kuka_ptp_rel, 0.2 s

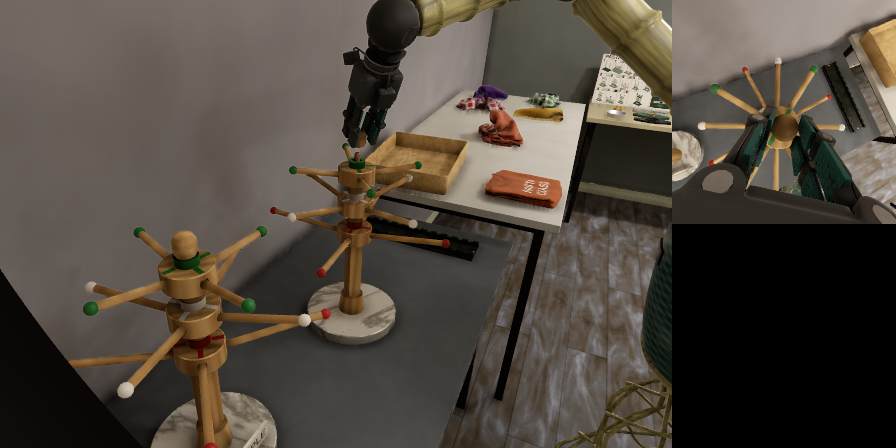R joints 129 12 67 93 -76 -84 107, 758 74 469, 35 -24 -91, -57 -82 0, 31. Torso joints 619. Camera 330 903 756, 44 -76 -47, -86 -51 2

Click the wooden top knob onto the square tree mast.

PTP_REL {A1 -0.17, A2 -0.04, A3 -0.28, A4 0.21, A5 -0.18, A6 0.37, A7 0.23}
GRIP(0.0)
